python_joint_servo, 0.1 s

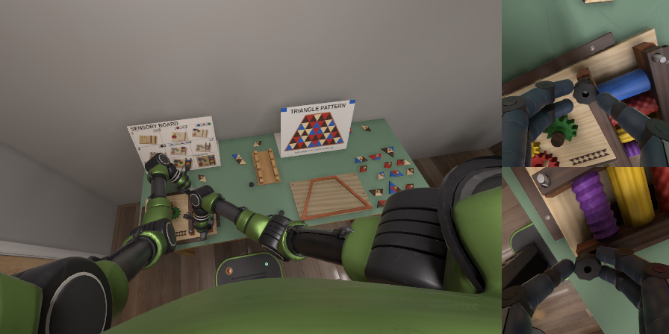R joints -49 17 58 36 -92 64, 327 156 85, 0 0 -100, 94 -34 0, 23, tips 0 -20 145, 12 20 146, -12 21 146. L joints 9 18 60 30 -103 51, 520 243 99, 0 1 -100, -50 -87 -1, 24, tips 0 21 144, 12 -21 146, -12 -20 146. Torso joints 837. Base. Camera 99 -7 1025, 48 -8 -88, -16 -99 0
right.servo_j([-0.847, 0.299, 1.019, 0.637, -1.607, 1.120])
right.gripper.move(0.023)
right.move_thumb(0.000, -0.020, 0.145)
right.move_index(0.012, 0.020, 0.146)
right.move_middle(-0.012, 0.021, 0.146)
left.servo_j([0.165, 0.314, 1.044, 0.525, -1.803, 0.887])
left.gripper.move(0.024)
left.move_thumb(0.000, 0.021, 0.144)
left.move_index(0.012, -0.021, 0.146)
left.move_middle(-0.012, -0.020, 0.146)
torso.move(0.837)
base.move(0.000, 0.000, 0.000)

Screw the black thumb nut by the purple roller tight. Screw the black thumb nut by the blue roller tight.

right.servo_j([-0.839, 0.162, 1.205, 0.712, -1.266, 1.618])
right.gripper.move(0.006)
right.move_thumb(0.000, -0.013, 0.143)
right.move_index(0.012, 0.014, 0.144)
right.move_middle(-0.012, 0.014, 0.144)
left.servo_j([0.205, 0.178, 1.219, 0.700, -1.467, 1.409])
left.gripper.move(0.028)
left.move_thumb(0.000, 0.023, 0.145)
left.move_index(0.012, -0.022, 0.146)
left.move_middle(-0.012, -0.023, 0.147)
base.move(0.000, 0.000, 0.001)
